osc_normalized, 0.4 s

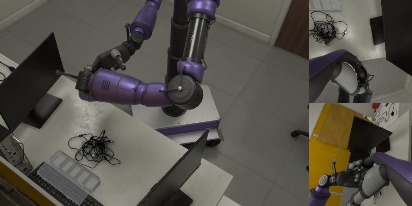R 494 299 1043, 17 96 21, 94 -9 -34, 168, tips 26 -19 216, 41 185 217, 11 183 219, -17 71 115, -37 68 105. L 576 274 1006, -16 -95 -26, -14 -24 96, 67, tips 26 -34 217, 41 -129 219, 11 -128 219, -17 -70 113, -38 -69 102. Camera 471 1529 2286, -12 -62 -78, -98 17 2

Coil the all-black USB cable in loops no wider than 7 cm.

[0.000, 0.000, 0.000, 0.000, 0.000, 0.000, -1.00, 0.000, 0.000, 0.000, 0.000, 0.000, 0.000, 0.000, 0.000, 0.000, 0.000, 0.000, 0.000, 0.000, 0.000, 0.000, 0.012, 0.039, 0.007, -0.005, 0.005, -0.002, 0.41, -0.004, 0.030, 0.011, 0.003, -0.005, 0.005, 0.000, 0.002, 0.003, 0.001, -0.006, -0.037, 0.002, -0.008, -0.031]
